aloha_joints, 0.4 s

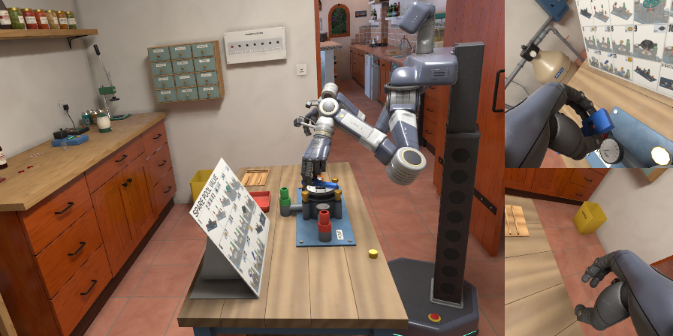R joints -30 42 1 95 -35 -112 39, 516 -70 170, 0 0 -100, 86 -51 0, 35, tips 15 22 124, 24 72 126, 6 72 125, -9 40 66, -22 39 60. L joints 94 63 -67 114 28 -115 72, 322 531 189, 1 3 -100, -10 -99 -3, 26, tips 16 -26 124, 24 -67 126, 7 -67 125, -10 -42 56, -22 -41 51. Torso joints 567. Base. Camera -44 1603 659, 45 -83 -34, -89 -44 -10
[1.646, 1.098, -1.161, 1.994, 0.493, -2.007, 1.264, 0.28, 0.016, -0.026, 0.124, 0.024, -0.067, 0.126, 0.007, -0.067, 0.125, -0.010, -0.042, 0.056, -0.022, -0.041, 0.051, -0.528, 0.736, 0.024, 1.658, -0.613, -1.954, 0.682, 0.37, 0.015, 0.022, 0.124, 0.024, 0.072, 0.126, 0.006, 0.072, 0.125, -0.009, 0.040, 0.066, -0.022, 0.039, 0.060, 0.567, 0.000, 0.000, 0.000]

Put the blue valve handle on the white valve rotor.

[1.453, 1.597, -1.525, 2.019, 1.103, -2.024, 2.207, 0.12, 0.018, -0.049, 0.117, 0.023, -0.055, 0.122, 0.006, -0.056, 0.121, -0.011, -0.042, 0.057, -0.021, -0.041, 0.052, -0.523, 0.738, 0.021, 1.657, -0.609, -1.955, 0.683, 0.36, 0.015, 0.022, 0.124, 0.024, 0.072, 0.126, 0.006, 0.072, 0.125, -0.010, 0.040, 0.066, -0.021, 0.039, 0.060, 0.566, 0.000, 0.000, 0.000]
